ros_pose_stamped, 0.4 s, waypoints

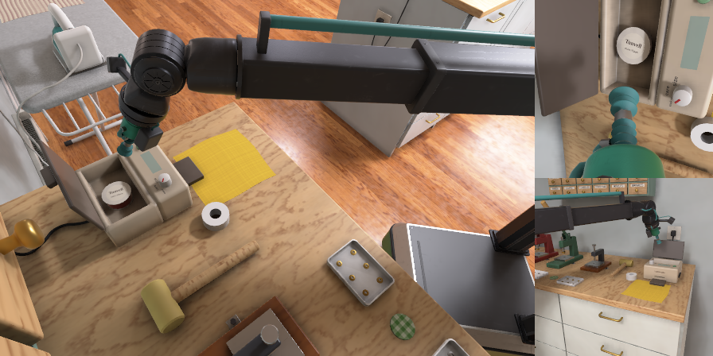R 1081 231 178, 47 11 -88, -43 -84 -33, 40. Camera 817 568 613, 3 -59 -80, -99 -13 6
pose: {position: {x: 1.0811, y: 0.2311, z: 0.1777}, orientation: {x: -0.934, y: 0.258, z: -0.219, w: 0.118}}
gripper: {position: 0.0400}

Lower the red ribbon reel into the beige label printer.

pose: {position: {x: 1.0797, y: 0.2310, z: 0.1806}, orientation: {x: -0.932, y: 0.257, z: -0.225, w: 0.121}}
